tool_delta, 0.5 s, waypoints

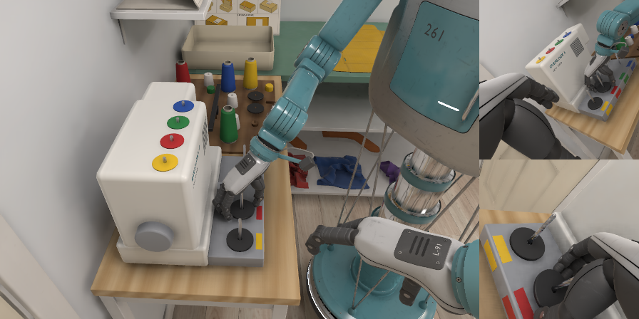R 2 568 477, 0 100 0, -89 0 -46, 54, tips 15 12 124, 21 80 125, 4 80 125. L 148 370 214, -8 96 26, 82 21 -53, 96, tips 15 12 123, 21 -106 124, 4 -106 125. Base. Camera 624, 0 66 75, 100 0 0

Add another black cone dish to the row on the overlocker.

R473485449500500504510t500496500i500506500m500506500 L500500500 B500500500
